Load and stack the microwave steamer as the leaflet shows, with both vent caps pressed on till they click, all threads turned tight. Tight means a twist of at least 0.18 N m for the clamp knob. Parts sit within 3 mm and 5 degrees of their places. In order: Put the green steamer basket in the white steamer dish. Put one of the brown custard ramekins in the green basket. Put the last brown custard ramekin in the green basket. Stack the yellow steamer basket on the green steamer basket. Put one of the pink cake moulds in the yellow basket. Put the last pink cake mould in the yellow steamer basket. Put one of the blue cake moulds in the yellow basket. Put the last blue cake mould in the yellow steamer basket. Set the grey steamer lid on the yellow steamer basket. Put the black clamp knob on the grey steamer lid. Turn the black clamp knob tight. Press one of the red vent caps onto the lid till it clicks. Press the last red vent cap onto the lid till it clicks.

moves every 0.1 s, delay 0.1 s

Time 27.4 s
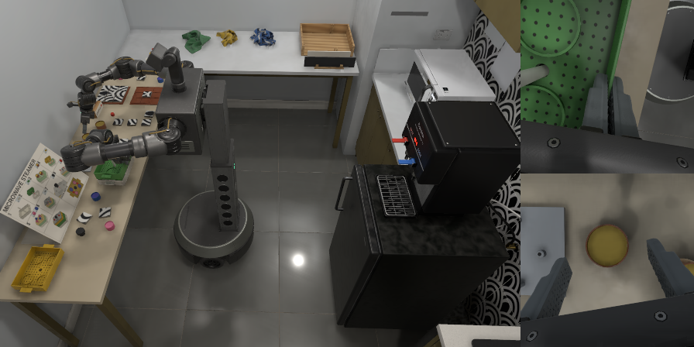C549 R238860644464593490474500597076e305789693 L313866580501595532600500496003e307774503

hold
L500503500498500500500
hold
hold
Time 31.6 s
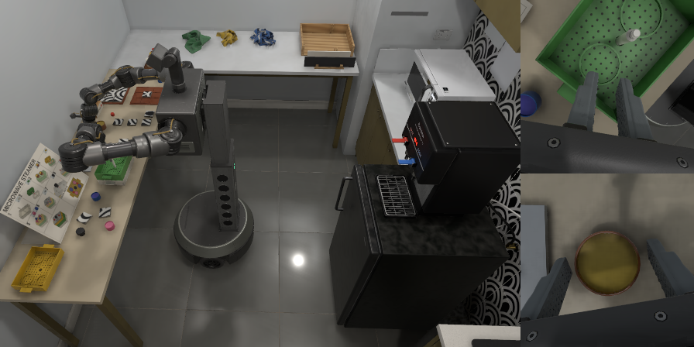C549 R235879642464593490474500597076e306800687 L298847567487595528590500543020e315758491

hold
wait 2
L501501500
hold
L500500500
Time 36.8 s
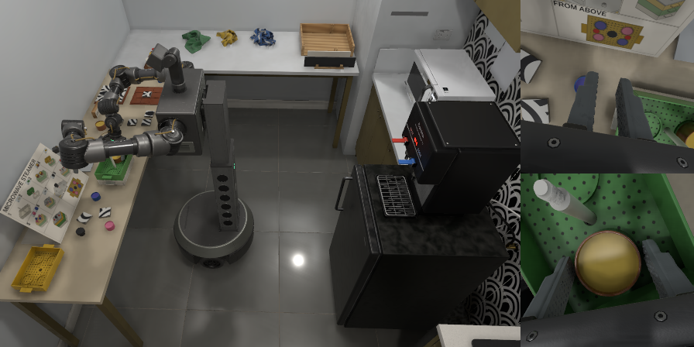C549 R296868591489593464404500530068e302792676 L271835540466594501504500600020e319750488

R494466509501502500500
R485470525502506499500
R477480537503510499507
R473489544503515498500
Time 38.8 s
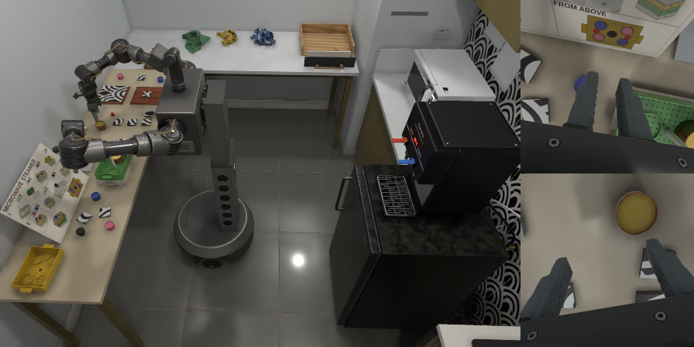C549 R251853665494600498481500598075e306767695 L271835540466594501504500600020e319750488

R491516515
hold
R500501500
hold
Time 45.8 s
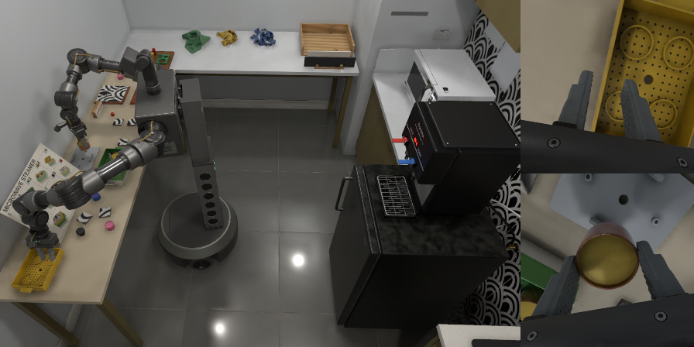C549 R255850600496600496427500569057e263758658 L267860433498593462400500504030e322770455

R535481472500492500500
R536480470500492500500e509474469
R536480470500491500500e512471467
R537480471500490500500e512477468
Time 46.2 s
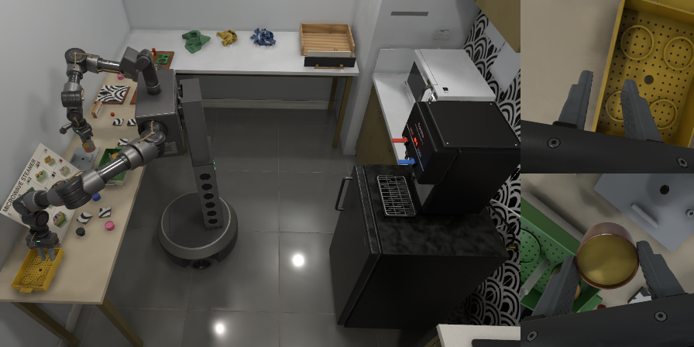C549 R269842588496600496420499560057e267748646 L267860433498593462400500504030e322769455

R537480471500490499500e512483469
R537482471500490499500
R536488471500490499500
R533503473500490500500
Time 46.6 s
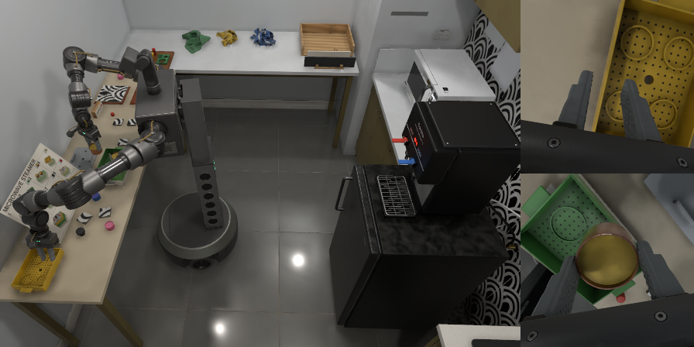C549 R285834576497600496412500547057e272742632 L267860433498593462400500504030e322770455

R528521477500491500500
R517536486500491500500
R507542494499492500500
R501538499499494500500
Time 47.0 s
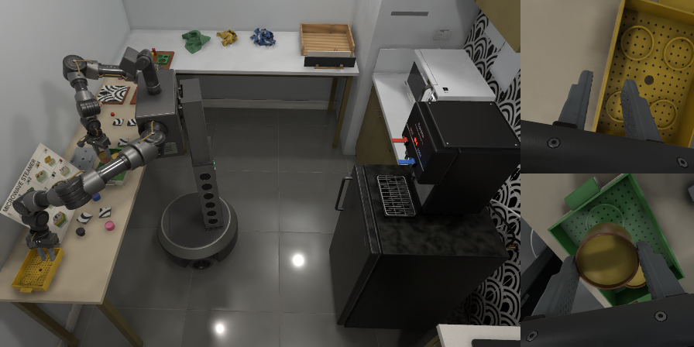C549 R295845568498600496406499535057e273752621 L267860432498593462400500504030e322769455

R500530501500496500500e494527496
R501516501500498500500
R501505500
hold
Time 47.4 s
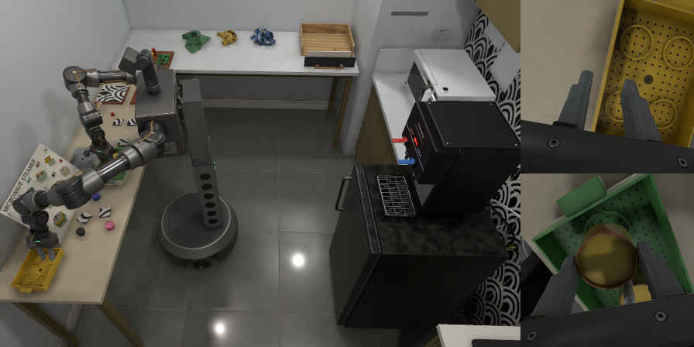C549 R295855568498600495405500530057e271759620 L267860433498593462400500504030e322770455

hold
hold
hold
R500510500
R500520500
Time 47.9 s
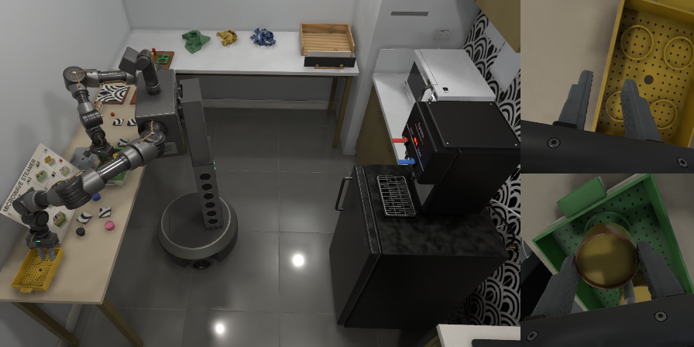C549 R295856568498600495405500530057e271761619 L267860433498593462400500504030e322770455

R500522500
R499518501
R500513500
R500510500
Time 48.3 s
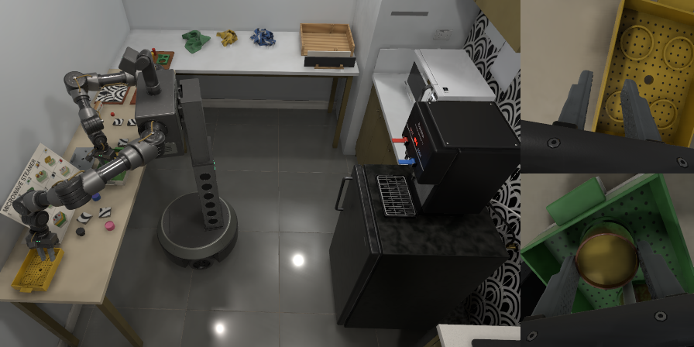C549 R295864568498600496405500530057e270767618 L267860432498593462400500504030e322770455

hold
hold
R500500501
hold
R500500501500500500511
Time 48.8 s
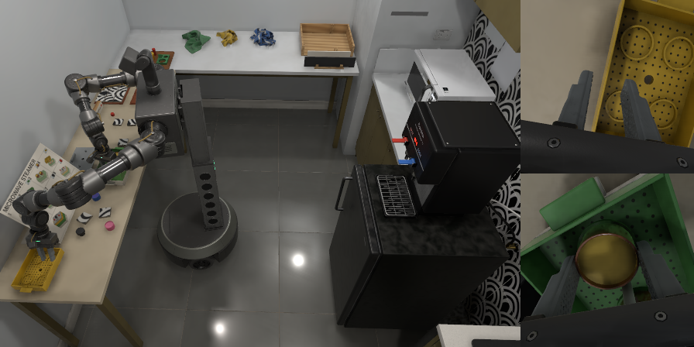C549 R295866568498600495405500530057e270768618 L267860432498593462400500504030e322770455

hold
R500500500
hold
R501497500 L500501500
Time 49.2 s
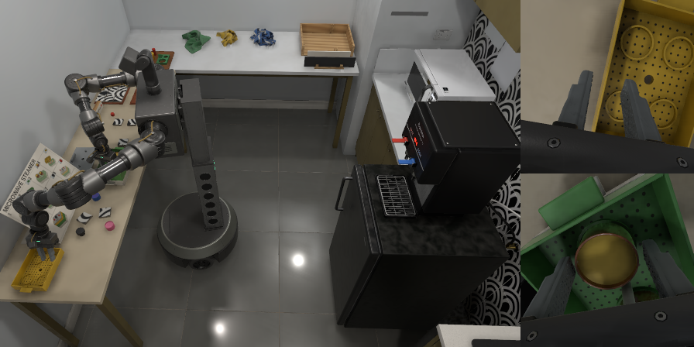C549 R295866568498600495405500530068e270768618 L267860433498593462400500504030e322770455

R501483500 L499510498
R500467501 L498520496
R498455506499502500500 L498525494500501500500
R495451513499505500490 L498526494
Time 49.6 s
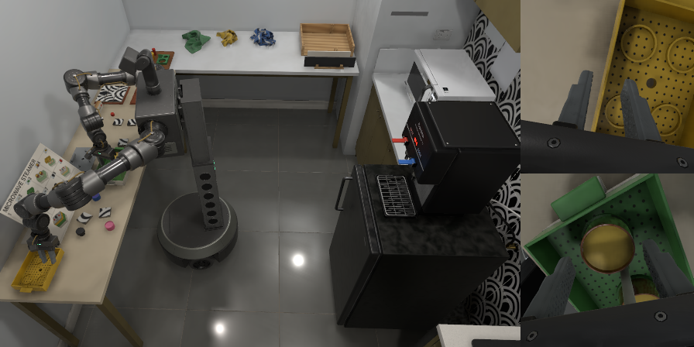C549 R295854569498600495405500531068e271759621 L266867431498593462400500505030e321774456

R491460526499507500500 L499522496
R487472539499509501500e493476544 L500517498500500500500
R483487548498511501500e491486551 L500509499
R482497551498511501500
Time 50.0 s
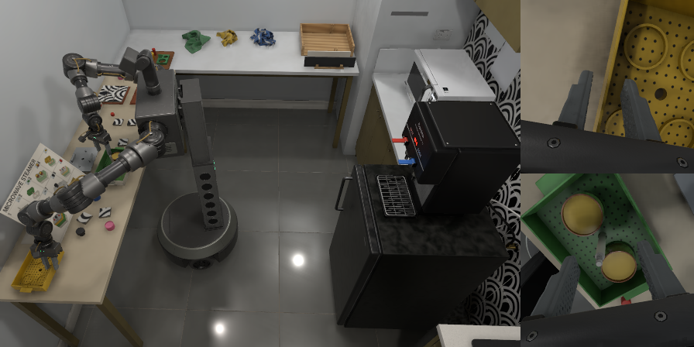C549 R290841583496600493410500543058e268749639 L266875429498593463400500505030e319779457

R482503552498512501500
R483504548498511501500
R490502530499507500500
R497501511
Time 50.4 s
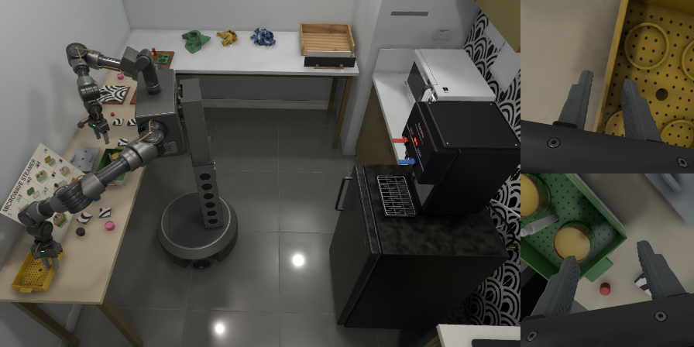C549 R283843602494599490417500556058e265750660 L266875430498593462400500505030e319779457

R500500500
L500501499
hold
hold
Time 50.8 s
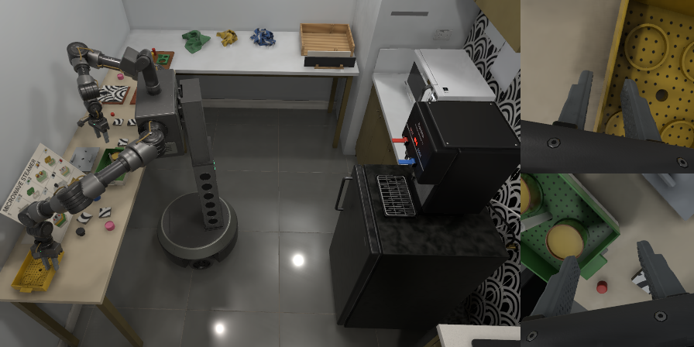C549 R283843602494599491417500556058e265750660 L266875429498593463400500505030e319779457

L499498502
hold
hold
hold
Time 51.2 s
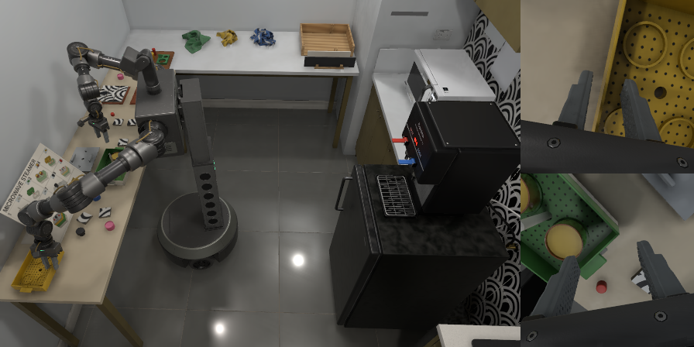C549 R283843602494599491417500556058e265750660 L266875430498593463400500505030e319779457

hold
hold
L501506499e503509499
L502512498500500500470e502516498
L502510497e501511499
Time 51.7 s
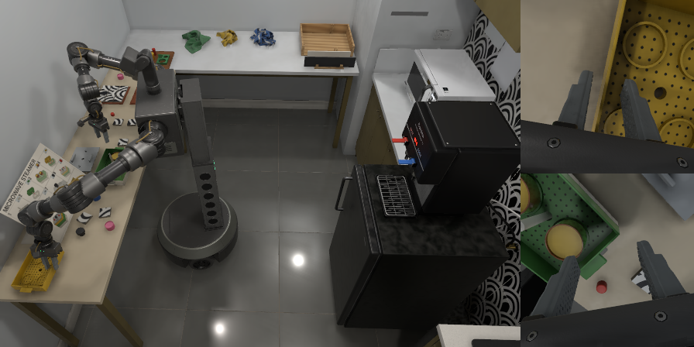C549 R283843602494599491417500556058e265750660 L266876429498593463400500505030e320782456

L500504499e500504500
hold
hold
hold
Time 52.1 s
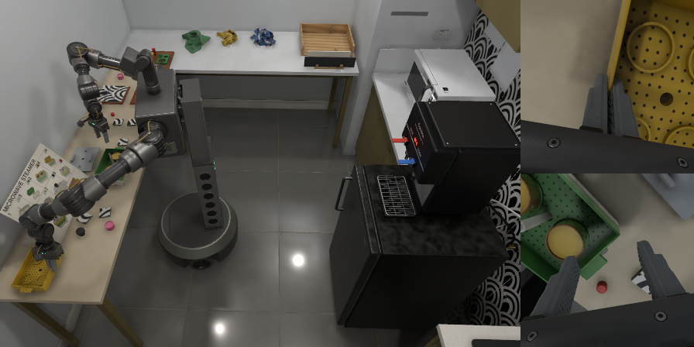C549 R283843602494599491417500556058e265750660 L266878429498593463400500505003e320783456

R499500503500501500500 L500496500
R494501516500503501500 L500481500
R489502533499506501500 L500464501
R486502546498509501500e507503552 L499449502500504501500
